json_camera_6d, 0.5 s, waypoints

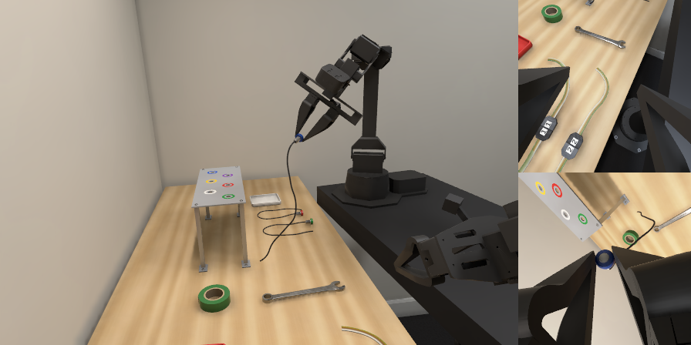R 90 -79 716, -57 78 27, 76 62 -20, 16. L 210 118 439, -33 43 84, 92 -3 38, 66. Camera 443, -5 -95 -29
{"right": {"position": [0.090, -0.079, 0.716], "rotation": [0.323, -0.085, 0.942, 0.758, 0.620, -0.204], "gripper": 0.016}, "left": {"position": [0.210, 0.118, 0.439], "rotation": [-0.192, -0.902, 0.388, 0.924, -0.032, 0.382], "gripper": 0.066}}

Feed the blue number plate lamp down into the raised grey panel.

{"right": {"position": [0.077, -0.134, 0.715], "rotation": [0.025, -0.274, 0.961, 0.797, 0.586, 0.147], "gripper": 0.012}, "left": {"position": [0.210, 0.118, 0.439], "rotation": [-0.191, -0.902, 0.388, 0.924, -0.031, 0.382], "gripper": 0.066}}
